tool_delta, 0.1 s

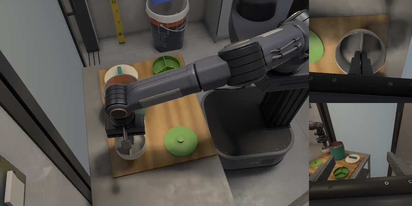R 135 563 1091, -79 11 -60, -60 0 80, 110. L -125 810 409, 0 100 0, -100 0 -8, 2. Base. Camera 1685, -5 83 56, 100 6 0

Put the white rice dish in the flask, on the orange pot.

R500500500 L493501453500500519498 B500500500
